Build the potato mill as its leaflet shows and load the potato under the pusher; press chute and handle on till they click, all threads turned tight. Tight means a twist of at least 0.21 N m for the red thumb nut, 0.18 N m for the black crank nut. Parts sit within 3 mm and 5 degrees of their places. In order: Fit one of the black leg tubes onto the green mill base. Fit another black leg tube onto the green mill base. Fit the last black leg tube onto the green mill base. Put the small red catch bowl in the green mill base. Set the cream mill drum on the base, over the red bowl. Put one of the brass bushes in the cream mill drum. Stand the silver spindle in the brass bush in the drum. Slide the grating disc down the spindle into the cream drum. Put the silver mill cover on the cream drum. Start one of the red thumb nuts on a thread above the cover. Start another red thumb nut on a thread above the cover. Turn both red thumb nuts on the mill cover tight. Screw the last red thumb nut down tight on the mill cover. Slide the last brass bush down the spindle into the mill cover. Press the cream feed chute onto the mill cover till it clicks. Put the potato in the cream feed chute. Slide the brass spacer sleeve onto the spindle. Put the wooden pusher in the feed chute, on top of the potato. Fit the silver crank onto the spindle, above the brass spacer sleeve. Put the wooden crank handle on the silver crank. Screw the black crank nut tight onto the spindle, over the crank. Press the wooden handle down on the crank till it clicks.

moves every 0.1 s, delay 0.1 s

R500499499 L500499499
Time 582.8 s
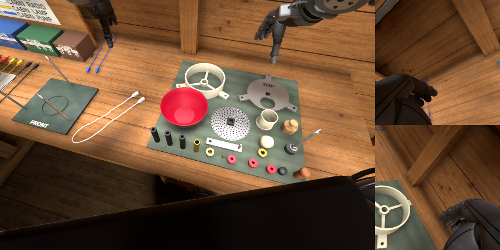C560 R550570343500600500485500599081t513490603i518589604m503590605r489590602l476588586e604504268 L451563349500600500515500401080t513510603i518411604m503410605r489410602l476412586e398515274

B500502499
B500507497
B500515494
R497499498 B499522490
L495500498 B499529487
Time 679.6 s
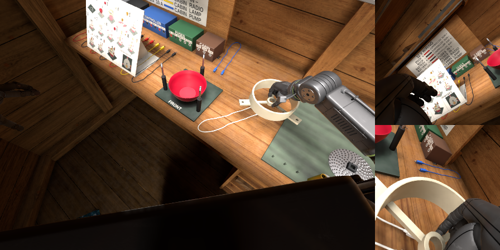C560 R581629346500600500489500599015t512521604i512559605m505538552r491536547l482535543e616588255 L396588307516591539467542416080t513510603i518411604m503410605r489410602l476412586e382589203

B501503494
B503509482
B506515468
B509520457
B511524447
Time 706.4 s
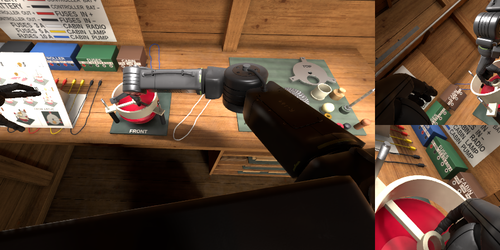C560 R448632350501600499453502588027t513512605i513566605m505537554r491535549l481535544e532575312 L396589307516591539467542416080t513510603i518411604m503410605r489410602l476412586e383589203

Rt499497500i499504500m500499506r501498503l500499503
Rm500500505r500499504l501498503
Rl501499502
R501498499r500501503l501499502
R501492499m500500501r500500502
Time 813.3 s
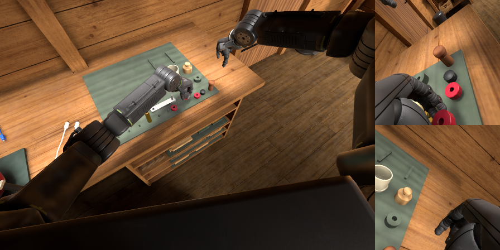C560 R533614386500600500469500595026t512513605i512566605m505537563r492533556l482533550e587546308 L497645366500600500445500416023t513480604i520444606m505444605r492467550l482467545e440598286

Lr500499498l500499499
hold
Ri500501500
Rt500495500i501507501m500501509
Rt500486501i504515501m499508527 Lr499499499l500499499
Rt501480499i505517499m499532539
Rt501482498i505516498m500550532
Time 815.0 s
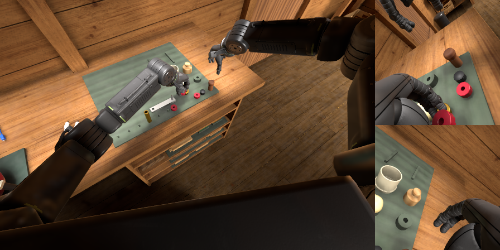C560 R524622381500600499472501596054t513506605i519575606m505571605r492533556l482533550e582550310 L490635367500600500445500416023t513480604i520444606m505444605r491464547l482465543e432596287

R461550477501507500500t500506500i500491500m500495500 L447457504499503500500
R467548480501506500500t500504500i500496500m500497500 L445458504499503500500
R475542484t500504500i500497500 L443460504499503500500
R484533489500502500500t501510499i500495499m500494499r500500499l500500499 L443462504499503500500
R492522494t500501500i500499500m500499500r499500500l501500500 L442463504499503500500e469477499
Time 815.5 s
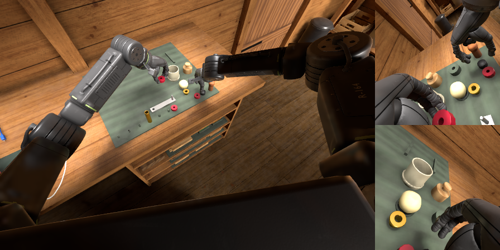C561 R512642373500600500479500598038t513514605i519565605m505565605r492533555l482533550e573561314 L468619369500600499442499419023t513480604i520444606m505444605r491464547l482465543e418589287

R496511497m500501500 L442464505500503500500e468472499
L443467504e469470499
L448472504500502500500e473470499
L457478503e480474499
L467485502e487482499
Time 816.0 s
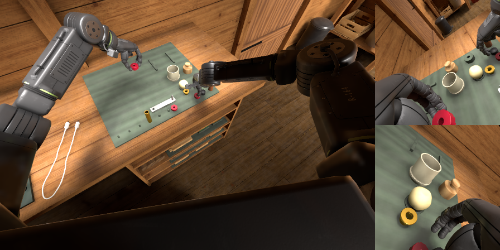C560 R510644373500600500479500598040t513513605i519565606m505566605r491533556l482533550e571563314 L447607371500600499439499421023t513480604i520444606m505444605r491464547l482465543e408580286

L479491501
Rr501500500
L496498499
hold
hold
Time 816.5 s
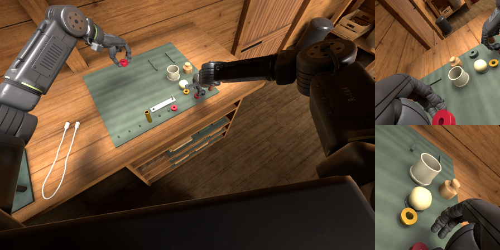C561 R510645373500600500479500598040t513513605i519565606m505566605r492533556l483533550e571563314 L440604372500600499439499421023t513480604i520444606m505444605r491464547l482465543e404576285

hold
hold
hold
R501499499 L501499499
L502499499
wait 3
R501505498
R501511498501501500500
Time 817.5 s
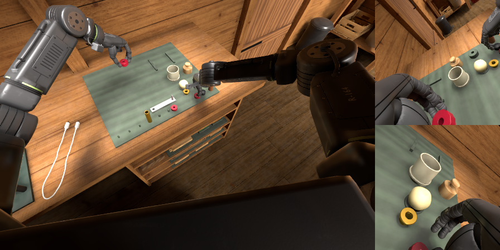C561 R511644373500600500479500598040t513513605i519565606m505566605r492533556l483533550e571563314 L440604372500600499439499421023t513480604i520444606m505444605r491464547l482465543e404576285

R501517498 Lt502491498m500505498
R501518498
R501518498
R500514499e492508500
R500509499
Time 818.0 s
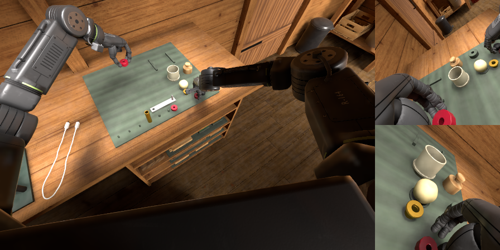C561 R511651373500600500480500598040t513513605i519565606m505566605r492533556l483533550e570568313 L440604372500600499439499421023t514480604i520444606m505444605r491464547l482465543e404576285

R500504499
hold
Rt500503500i500497500m500497500
Rt500505500i500494500m500495500
Rt500505500
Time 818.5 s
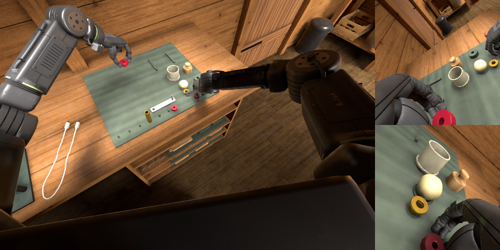C561 R511654373500600500480500598037t513514605i519564606m505564605r492533556l483533550e569569313 L440604372500600499439499421023t514480604i520444606m505444605r491464547l482465543e404576285

Rt500505500i500494500m500495500
Rt500505500i500494500m500495500
Rt500505500i500494500m500495500
Rt500500499i500498500m500495500
Rm500495500
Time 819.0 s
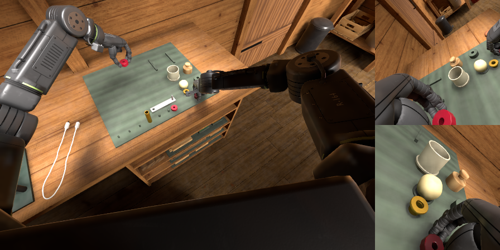C561 R511653373500600500480500598025t512519605i520557606m505557605r492533556l483533550e569569313 L440604372500600499439499421023t514480604i520444606m505444605r491464547l482465543e404576285

Rt500505499i500496499m500499500
Rt501511499i500494499m500499499r499501498l500500498
R500498499i500495499r500500497
R500491499t501509499l500500498
R501483499i499494498m500497499r500500498l500500498 Lt500491498
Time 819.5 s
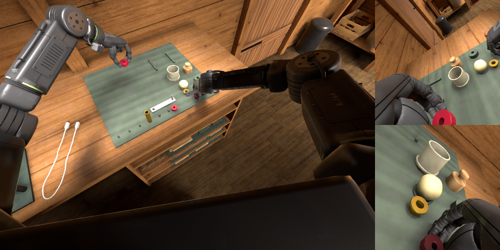C561 R511653373500600500480500598023t512521605i521556606m505556605r492534554l482533549e569569313 L440604372500600499439499421023t514480604i520444606m505444605r491464547l482465543e404576285

R501479498r500500498l500500498
R501480498r500500498 L500499498
R500485498r500500498l500500498
R500492499
Rt502509498r500501498l500501498
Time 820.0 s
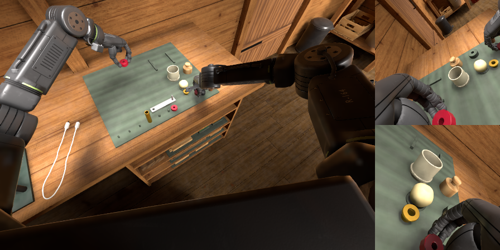C560 R511647373500600501480499598023t512520605i520556606m505556605r492534551l482533546e571565314 L440604372500600499439499421023t513480604i520444606m505444605r491464547l482465543e404576285

hold
hold
Rr499501499l500501499 Le499494502
Rt502509498i499493499 Le494485502
Le490475502
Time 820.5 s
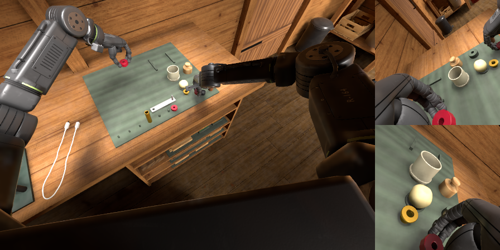C561 R511646373500600500480500598023t513520605i520556606m505556605r492535549l482534544e571565313 L440604372500600499439499421023t513480604i520444606m505444605r491464547l482465543e403574285

Rt502510498i498493498r500501499 Le489469502
Rl500500499 Le491467503
Rr500501499 L500499498e493467502
Le496467503
Le498467502
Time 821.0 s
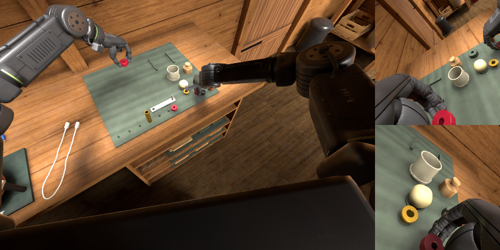C561 R511646373500600500480500598023t513521605i520556606m505556605r491536548l481535543e572564314 L440604372500600499439499421023t513480604i520444606m505444605r491464547l482465543e399563285

Le501469504
Re499501500 Le503476504
hold
L500499499
hold
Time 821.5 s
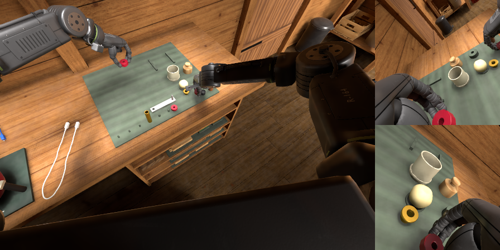C560 R511646373500600500480500598023t513521605i520556606m505556605r491536547l481535543e572564314 L440604372500600499439499421023t513480604i520444606m505444605r491464547l482465543e398551286

hold
hold
R500491499e499493501 L501496493500495500500
R501483499e502487501 L502493486500489500500
R501472499t500510497e503482502 L504493478500479500500
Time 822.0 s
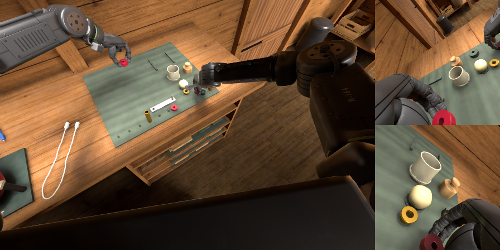C561 R511644373500600500480500598023t513521605i520556606m505556605r491536547l481535543e572564313 L440604371500600499441499419023t513480604i520444606m505444605r491464547l482465543e398551285

R501467498 L504495472500470500500
R500470498 L505497469500464499500
R500479499 L505499469500461499500
R500489499 L505501471500463499500
L505502474500467499500
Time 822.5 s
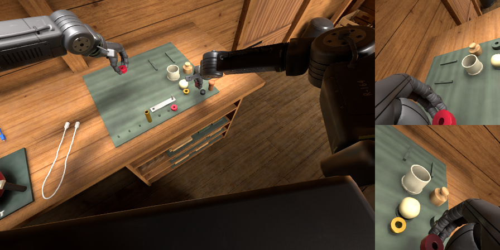C560 R511634373500600501480499598022t512521604i520556606m505556605r491536547l481535543e574557314 L442602360501600499482499402023t513480604i520444606m505444605r491464547l482465543e392542279

R501498499 L504504478500475500500e502495501
L503506482500483500500
L502505488500491500500
Rt502510498m500497498
hold
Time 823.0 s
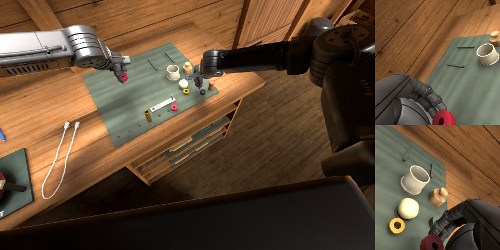C560 R511633373500600500480500598022t512521604i519556606m505556605r491536547l481535543e574556314 L443604352501600500512500401023t513480604i520444606m505444605r491464547l482465543e391541278

hold
hold
hold
L500499499 B497505507
B493514518
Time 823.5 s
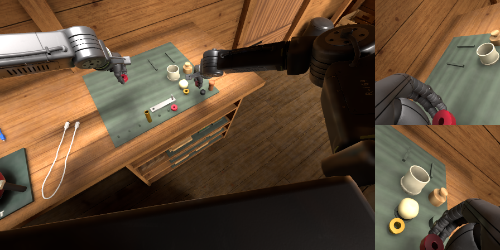C561 R511633373500600500480500598022t512521604i519556606m505556604r491536547l481535543e575556313 L443605352501600500512499401023t513480604i520444606m505444605r491464547l482465543e391541279

B487524530
B482533542
B477541553
B473547561
B469552567
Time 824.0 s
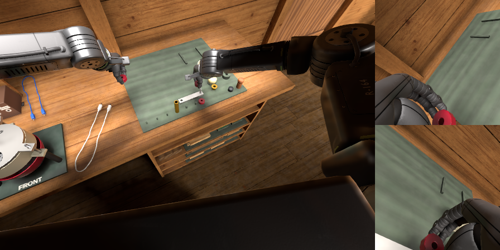C561 R511633372500600500480500598022t512521604i519556606m505556604r491536547l481535543e574556313 L443605352502600499512499401023t513480604i520444606m505444605r491464547l482465543e391540277

R501499498 B467555572
B466557574
B467556574
Li500505498m499504499 B468554571
B470551566
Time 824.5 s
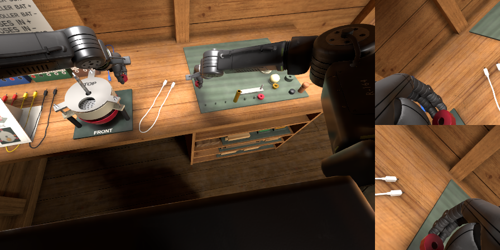C561 R511633373500600500480500598022t512521604i519556606m505556604r491536547l481535543e576556313 L443605352502600500512499401023t513480604i520444606m505444605r491464547l482465543e392540278

B473546559
B478538550
B483530540
B488521528
B494511515
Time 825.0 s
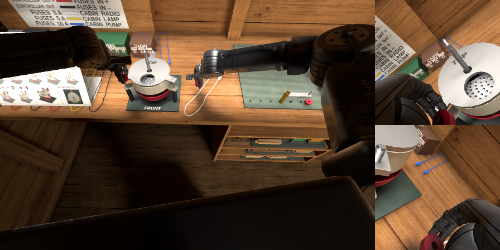C560 R512633373500600501480499598022t512521604i519556606m505556604r491536547l481535543e578556314 L444605353502600500512500401023t513480604i521444605m504445605r491464547l482465543e395541282

hold
hold
hold
hold
hold
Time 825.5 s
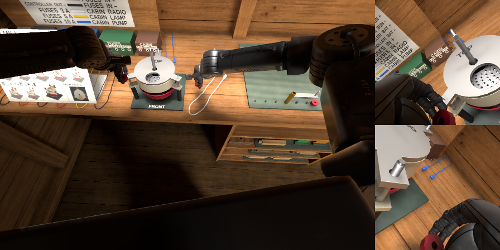C561 R511633373500600500480500598022t512521604i519556606m505556604r491536547l481535543e574556313 L443605352501600499512499401023t513480604i521444605m504445605r491464547l482465543e390541278

hold
Rt503510498i500492498m500498500
hold
hold
hold
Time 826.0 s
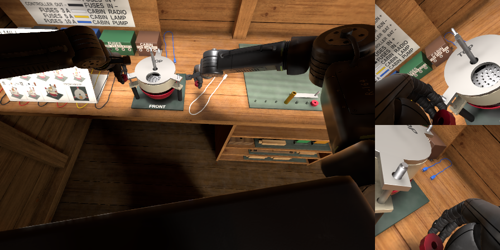C561 R511633373500600500480500598022t513520604i521556606m505556605r491536547l481535543e574556314 L443605352501600500512499401023t513480604i521444605m504445605r491464547l482465543e391541278

hold
R499490498500497500500 L499498505
R498481498500493500500 L497498514
R496472498500487500500 L495503527
R493469498499481500500 L493509537500499500500
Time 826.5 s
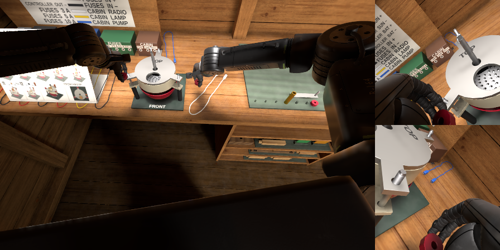C560 R510629373500600501476499597022t513520604i521556606m505555605r491536547l481535543e575555314 L442604355502600499512499401023t513480604i521444605m504445605r491464547l482465543e392541279

R489469497499478499500 L492513540
R487471497499476499500 L493515537
R484474496500476500500e495484501 L495514527501499501500e518510516
R481476495500475500500 L497512517e514506511
R478479494499475500500 L498508508e509504507
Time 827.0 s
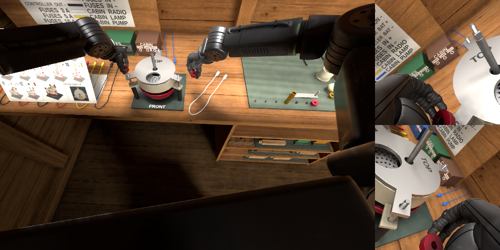C561 R504617371501600500443501582022t513521604i521556606m505555605r491536547l481535543e576546313 L440610370501600499513499401023t513480604i521444605m504445605r491464547l482465543e400545287

R475481493499475500500 L499504503
R472485493499477500500
R471489493500480500500
R474495493500485500500
R479500494500491500500
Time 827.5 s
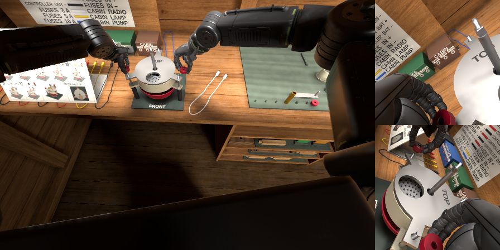C561 R493611369502600499420502561022t513521604i521556606m505555605r491536547l481535543e571546315 L439612372501600499513499401023t513480604i521444605m504445605r491464547l482465543e401546288

R486501496500495500500
hold
hold
hold
hold
R501500499500501502500
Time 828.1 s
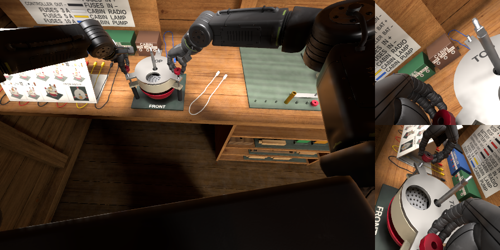C561 R490612369502600499418502557022t513521604i521556606m505555605r491536547l481535543e568547315 L439612372501600499513499401023t513480604i521444605m504445605r491464547l482465543e401546288

R502501500500501503500
R502503500
R502504499
R501504499
R501505498
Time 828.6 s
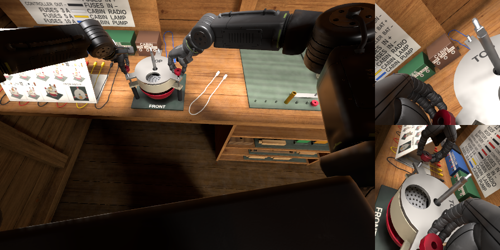C561 R490613369500600499418500558022t513521604i521556606m505555605r491536547l481535543e569549315 L439612372501600499513499401023t513480604i521444605m504445605r491464547l482465543e401546288

R500505498
R500505498
hold
Li498506499m501503499
hold
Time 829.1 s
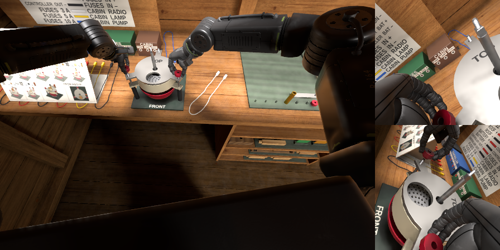C561 R490615369500600499418500558022t513521604i521556606m505555605r491536547l481535543e569550315 L439612372501600499513499401023t513480604i521444605m505445605r491464547l482465543e401546288

hold
R501503499
R501505499 Lt500492499i499505499
R500505499 Lt500493499m500502499
Lr500500501l500501501
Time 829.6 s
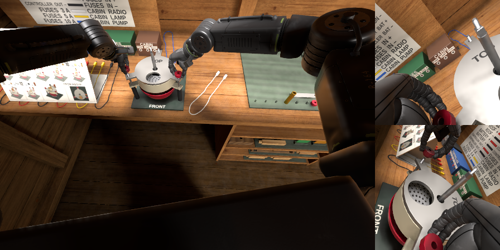C561 R490616369500600499418500558022t514520604i521556606m505555605r491536547l481535543e569551315 L439612372501600499513499401023t512480605i520444606m505445605r491464547l482465543e401546288

R500501499501500500500t500510499i498492498 Li500504499
hold
hold
hold
L500500500499500498500
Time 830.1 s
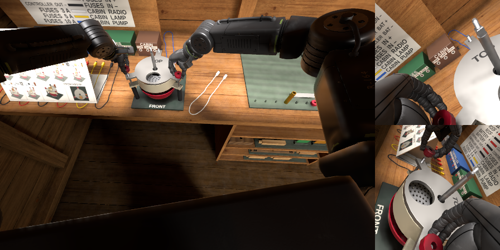C560 R490617369499600500418500558022t513520605i520555606m505555605r491536547l481535543e568551316 L439612372501600500513499401023t512480605i520444606m505444605r491464548l481466544e401546288

L500501500499500497500
L500502500
L500504500
L500505499
L500505499
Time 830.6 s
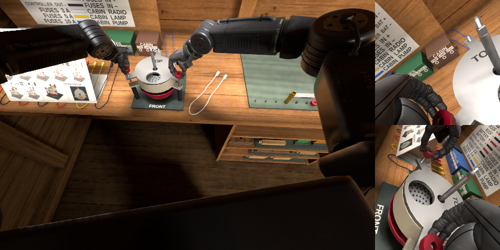C560 R490617369499600500418500558022t513520605i520555606m505555605r491536547l481535543e568551316 L439613372503600499513498401023t512480605i520444606m505444605r491464548l481466544e401547288

L500505499t502493499r500500501l501500501
L500505499
hold
hold
hold
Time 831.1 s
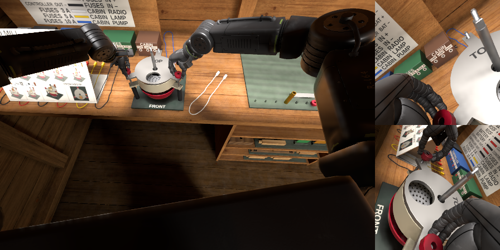C560 R490617369499600500418500558022t513520605i520555606m505555605r491536547l481535543e568551316 L439615372503600499513498401023t513480605i520444606m505444605r491464549l482466545e401548288

hold
L501502499499500500500
L500505499
L500505499499500499500
hold
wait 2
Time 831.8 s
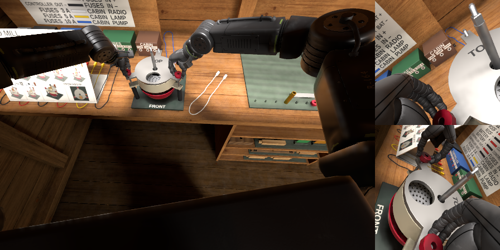C560 R490617369499600500418500558022t513520605i520555606m505555605r491536547l481535543e568551316 L439616372504600497513497401023t513480605i520444606m505444605r491464549l482466545e401549288

Le505495504
L501500499e509483505
Le514476508
Le518470508
Le521469508
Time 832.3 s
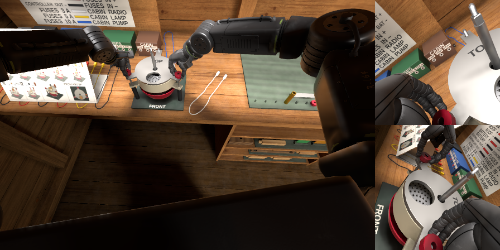C560 R490617369500600500418500558022t513520605i520555606m505555605r491536547l481535543e568551316 L439616372504600498513497401023t513480605i520444606m505444605r491464549l482466545e404542290

R501500499 Le524471509
Le523475507
L500499499t502491498i499506499l500500499
Lt502490498r500500499
Lt502491498m500502500
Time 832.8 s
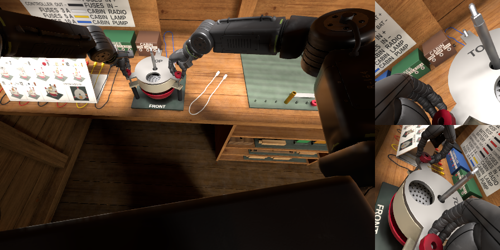C560 R490616369500600500418500558022t513520605i520555606m505555605r491536547l481535543e568551316 L439616372504600497513497401023t513480605i520444606m505444605r491464549l482466544e411533292

hold
hold
R501501499500517500500t501512497i498491498e493487501 L501500499500518500500t501490497i498506498m500503499e482519495
R501501499499534500500t501516495i498489497m500497499 L502500499501537500500t501486496i498508497m500505498l500499499e465541488
R500501499500547500500m500496499 L500500499502550499500t502485496r500499499e459559483
R500500499500551500500 L498499499503554498500t504485496i499509498m500506498
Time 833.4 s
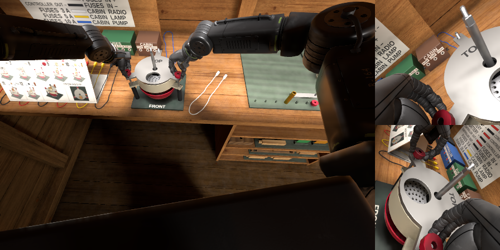C560 R490617369500600499433501574021t512521605i520555606m505555605r491536547l481535543e566546316 L440616372503600496489496401022t512479604i519444605m505444605r492464548l482465543e403542289

R501500500501553500500t504516496 L498499499503556498500
R501500500501555500500t506516496 L499499499503560497500t502485496r500500499
R501500500501553500500e463501504 L500499499503557496500t500485496i499510497
R500500500501546500500 L500500499503549496500
R500500500501538499500 L500500499502541497500
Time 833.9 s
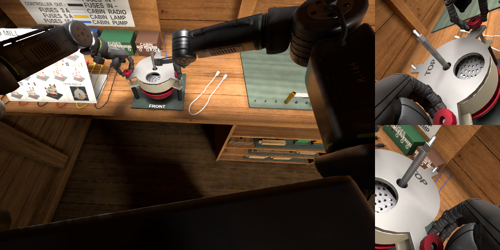C560 R490617369499600499495501600021t512521605i520555606m505554605r491536547l481535543e557545317 L439616372502600496426499433022t515479604i520443606m505445605r492464547l482465543e403558289

R500500499500533499500t504515496i498491497m500498499 L500500499502536498500t498487496i499510497
R500500499500525499500t502507499i499496499m500499500 L501500498502527500500t499495499i499505499m500502499
R500500498500516499500t501500500i500501500m500500499e483499499 L503500497503517503500t499501500i500501500m500499500
R499500498501497499500t500499500m500501500 L502500497502497505500t499502500i499500500e485494494
R499500498501477499500t501498500i500502500m500502500 L501500497501476504500t499502500i500499500m500498500
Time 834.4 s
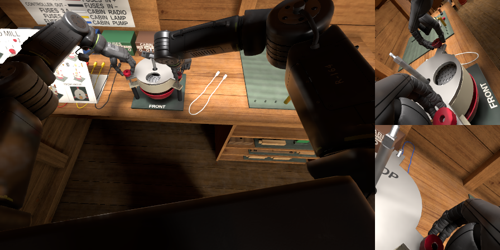C560 R490617369499600499538501593023t511519605i520555606m505555605r491536547l481535543e547546318 L439617372503600499403503475023t516479604i520442606m505445605r492464547l482465543e419563297

R499499498501461500500t501498500i500502500m500503500 L500500496501459502500t499502500i500498500m500497500
R501499498500451500500t501497500i500503500m500503500e536495498 L501499496501448500500t500502500i500498500e454477474
R502499497500445501500m500502500 L503498496501443499500t500501500e469466483
R502498498500444501500t500500499i500503500r500500501l500500501 L503498496501443498500
R502499499500446501500t500502500r500500503l501498502 L503498497502445498500t499500500i500499499m500499500r500500501l500500501
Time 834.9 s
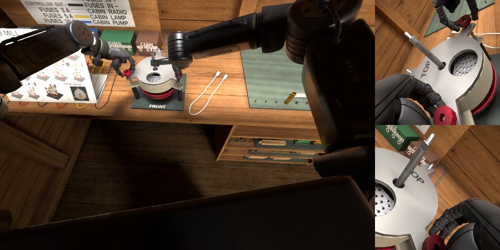C560 R490617368501600500479501598031t512516605i520559606m505559605r491536547l481535543e561543317 L439617372498600499436498423029t515482604i520439606m505441605r492464547l482465543e401551287

R502499500500447501500r500499504l501498504 L502499497501447499500t498500500i500500499r500503503l501502503e508471504
R501499500501448501500m500501500l500500503 L501499498501447499500m500499500r500502505l500501503e511486506
R500498500501448502500l500500503 L501498499502446499500r500501503l501502503
R500498500501447502500r500500502e504537501 L500497500502444500500t499500500r500500502l500501504
R501498500500444502500 L501497501502441501500r500500502
